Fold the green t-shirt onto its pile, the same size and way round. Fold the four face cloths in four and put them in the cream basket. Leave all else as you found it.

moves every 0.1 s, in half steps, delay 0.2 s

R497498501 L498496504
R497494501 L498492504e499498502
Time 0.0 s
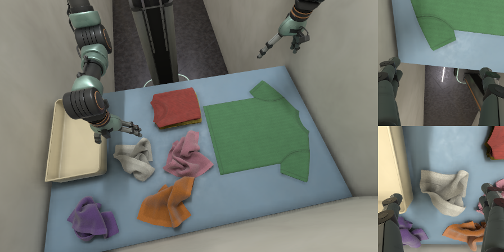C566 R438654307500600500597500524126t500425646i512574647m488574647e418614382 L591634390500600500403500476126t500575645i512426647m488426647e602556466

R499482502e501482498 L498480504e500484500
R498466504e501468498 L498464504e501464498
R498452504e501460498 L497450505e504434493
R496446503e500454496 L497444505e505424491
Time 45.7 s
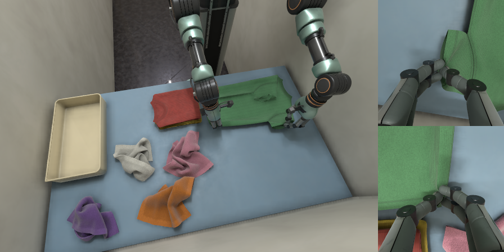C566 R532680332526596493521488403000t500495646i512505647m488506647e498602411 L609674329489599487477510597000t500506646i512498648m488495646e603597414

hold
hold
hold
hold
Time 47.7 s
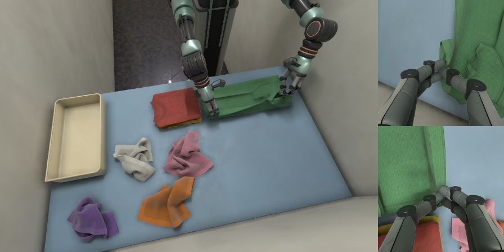C566 R529673343538585464514456411000t500495646i512505647m488506647e492601439 L602657359480587454473540587000t500506646i512499647m488495646e598601464

R497506514486502497500 L488518546486500501500
R497506514486502497500 L489522544486498501500
R497506514487502495500 L489526544485498503500
R495508513487502495500 L490524540486500501500
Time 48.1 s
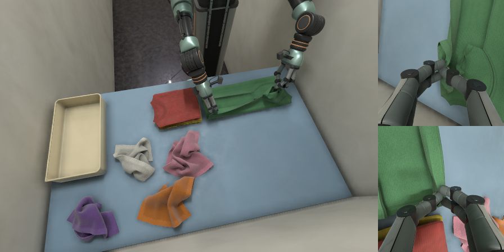C566 R528674346540580455511447416000t500495646i512505647m488506647e491600445 L599660368480581446472548583000t500506646i512499647m488495646e596597476

R497508514486502497500 L491526538487500500500
R497510514486502497500 L489530537488498500500
R498512512487502495500 L491532534488498500500
R497514514484502496500 L491536534487498500500
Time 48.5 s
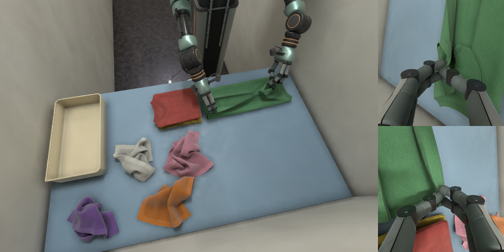C566 R528676349542573446508438422000t500495646i512505647m488506647e490598450 L597666377480575437471557577000t500506646i512499647m488495646e595592486

R498516512484502496500 L492538532487498500500
R496516511487502495500 L493538530489498499500
R495510509492502498500 L495526518
L497510505
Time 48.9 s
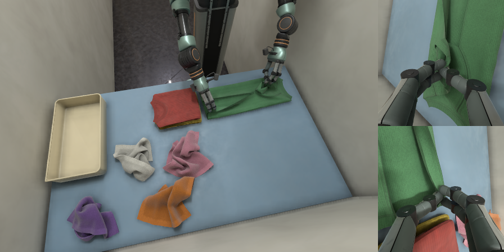C566 R528679351543566438505430429000t500495646i512505647m488506647e489597453 L595673384481569430470563571000t500506646i512499647m488495646e594589490

R500500500 L500500500498500499500
hold
hold
hold
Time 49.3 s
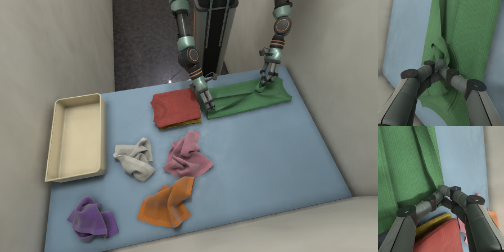C566 R527680352543563436504427431000t500495646i512505647m488506647e488597453 L595677386482567428470566569000t500506646i512499647m488495646e593589490

hold
R501498498 L499498497
hold
R501500498
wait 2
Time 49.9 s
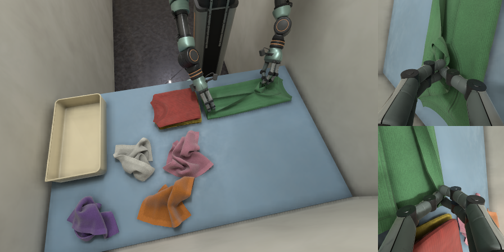C566 R527680352543563436504427431000t500495646i512505647m488506647e488597453 L595676386482567428470566569000t500506646i512499647m488495646e593589490

L500500500
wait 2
R499500497 L502500492
R501500494 L503502486
R502502492 L505504482
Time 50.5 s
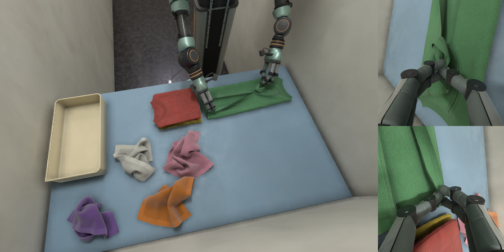C566 R527680352543563436504427431000t500495646i512505647m488506647e488597453 L595677386482567428470566569000t500506646i512499647m488495646e593589490

R502502492 L504504484
R502502492 L505504482
R502500492 L504504484
L501502489
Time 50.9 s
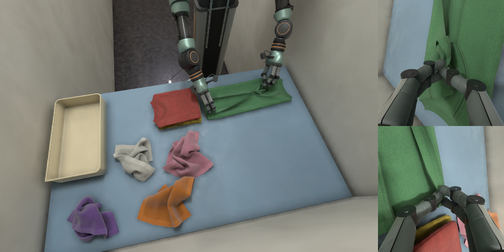C566 R527681350543563436504427431000t500495646i512505647m488506647e488598451 L596678382482567428470566569000t500506646i512499647m488495646e594591487

hold
hold
hold
hold
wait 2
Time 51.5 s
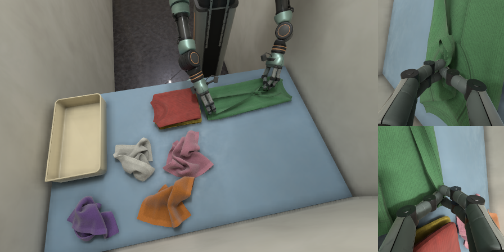C566 R528681349543563436504427431000t500495646i512505647m488506647e489598450 L596678380482567428470566569000t500506646i512499647m488495646e595592485

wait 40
R498500504 L499500511
R497498505 L496500520
R498498508 L494500524
R499498506 L493500521
R500498504 L495500513
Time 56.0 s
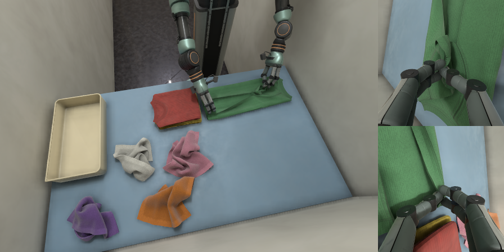C566 R527681350543563436504427431000t500495646i512505647m488506647e488598451 L596678383482567428470566569000t500506646i512499647m488495646e594591486

hold
L500498500
hold
hold
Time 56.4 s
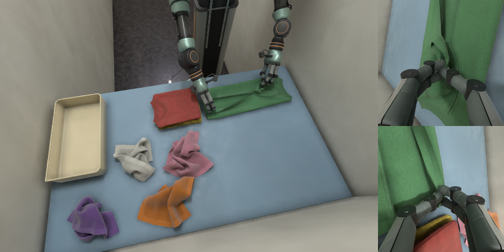C566 R527681351543563436504427431000t500495646i512505647m488506647e488598452 L595678385482567428470566569000t500506646i512499647m488495646e594590488

R498498499 L499498502502500501500t500470480i500523486
R498496499502500501500t500509494i500495496m500494496 Lt500480487i500513491m500513492
R500496500504500500500t500494498i500508499m500506499 L500496500502500501500t500501496i500494497m500496498
R499496502506500501500t500484499i500516499m500515499 L500496500502500501500t500516500i500480500m500485501
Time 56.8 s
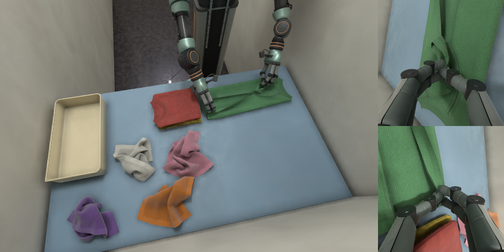C566 R527681351543563436504428431000t500495646i512505647m488506647e488598452 L595678385482567428470565569000t500506646i512499647m488495646e594590488

R499496502505498503500t500482500i500517500m500516500 L501498503502502501500t500519501i500478501m500483502
R499498502504498502500t500485501i500513501 L501498503502502501500t500520502i500479502m500484502
R499498502504500500500t500494501i500506501m500506501 L499498502503500499500t500508501i500491501m500493501
R499498502506500501500t500499500m500501500 L498498504504500500500t500501500i500498500m500498500
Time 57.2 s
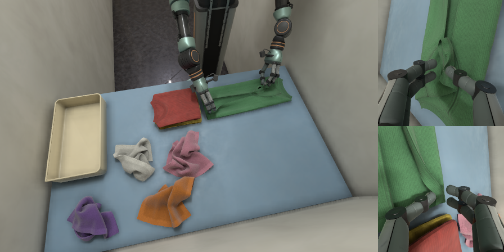C566 R527680351543566439505430428022t500480645i512519646m488519646e488598452 L595678385481568430470564570020t500520645i512482646m488482647e594590489

R500498504511498504500 L496498507510502503500
R499498506518496505500 L496498511517504502500
R497498510522496505500 L495498518521504503500i500501500
R496500516524498506500 L495500522520504504500
